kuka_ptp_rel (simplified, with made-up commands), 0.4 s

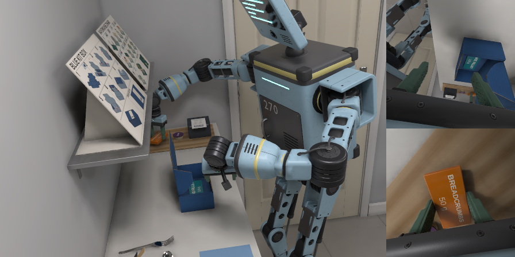R joints 82 71 -94 71 92 -70 -39, 429 -589 915, 1 0 -100, 62 -78 1, 57. L joints 87 43 -82 96 -66 78 -67, 425 127 1052, -25 -50 -83, 89 -45 0, 80. Torso joints 517. Base. Camera 881 1090 1759, -33 -84 -43, -91 41 -11

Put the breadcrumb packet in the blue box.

R: PTP_REL {A1 3.98, A2 2.79, A3 -2.45, A4 18.37, A5 -4.73, A6 -1.39, A7 11.11}
R: GRIP(51.8)
L: PTP_REL {A1 -0.10, A2 -0.08, A3 -0.07, A4 -0.14, A5 0.01, A6 -0.02, A7 -0.07}
